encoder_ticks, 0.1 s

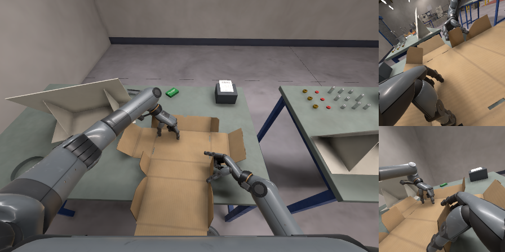R joints -32 23 -18 126 66 -33 5, 378 -82 56, 8 86 -51, 99 -1 12, 66, tips 17 -8 123, 29 104 124, 6 44 75, -13 41 66. L joints 47 26 -43 58 89 -81 -68, 567 104 17, -21 4 -98, 10 99 2, 55, tips 17 2 124, 28 -94 125, 6 -44 75, -13 -40 67. Torso joints 691. Base. Head 0 52. Camera 121 0 659, 62 0 -79, 0 -100 0
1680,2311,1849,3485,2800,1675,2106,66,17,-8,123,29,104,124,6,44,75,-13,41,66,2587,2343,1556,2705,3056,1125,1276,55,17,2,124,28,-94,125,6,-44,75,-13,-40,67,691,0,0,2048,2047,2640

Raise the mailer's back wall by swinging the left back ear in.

1694,2304,1849,3479,2784,1668,2125,49,17,-4,124,28,96,126,6,44,73,-13,41,64,2591,2327,1554,2667,3058,1131,1253,40,14,-4,124,28,-94,125,6,-44,74,-13,-40,66,690,0,0,2048,2047,2640
